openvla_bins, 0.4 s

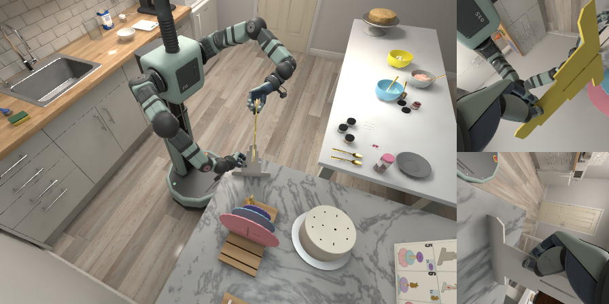R 79 62 1129, 74 40 54, -7 -75 66, 0, tips 11 31 104, 14 43 105, 3 43 104, -11 41 103. L 106 -157 879, -14 91 -39, 96 3 -28, 0, tips 12 -33 104, 18 -45 106, 4 -44 104, -11 -41 102. Base. Camera 1024, -3 -62 -79

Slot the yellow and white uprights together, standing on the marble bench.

128 128 128 128 128 128 0 128 128 128 128 128 128 128 128 128 128 128 128 130 155 161 127 126 129 0 128 128 128 128 128 128 128 128 128 128 128 128 128 128 128
